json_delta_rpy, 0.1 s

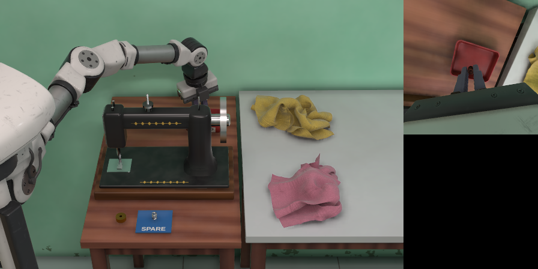R 961 20 57, 16 1 -99, 86 -50 13, 13. Camera -379 -927 1212, 65 46 -60, 56 -83 -2

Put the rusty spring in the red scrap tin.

{"arm": {"position": {"x": -0.1, "y": 0.2, "z": -7.4}, "grip": 0.09}}
